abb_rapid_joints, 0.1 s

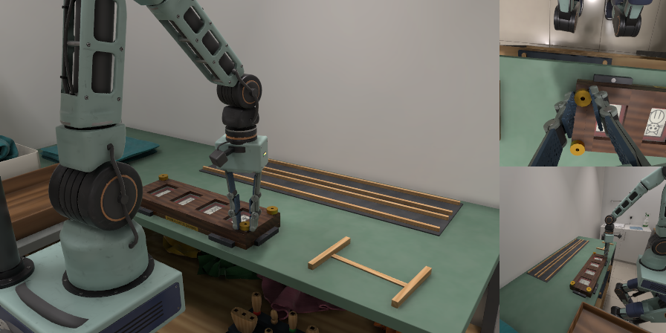R joints -5 4 -13 135 1 40 150, 343 -44 65, 1 0 -100, -35 94 0, 25. Torso joints 259. Base. Camera -336 -601 512, 73 58 -35, 61 -79 -3
MoveAbsJ [-4.9,4.4,-13.1,135.3,1.4,39.9,150.3], vmax, fine, tool0;
g_MoveTo 24.6;
Set_torso [258.6];
Set_base [0.0,0.0,0.0];

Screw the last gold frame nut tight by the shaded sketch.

MoveAbsJ [-6.2,4.5,-14.2,135.3,1.4,40.0,168.9], vmax, fine, tool0;
g_MoveTo 19.8;
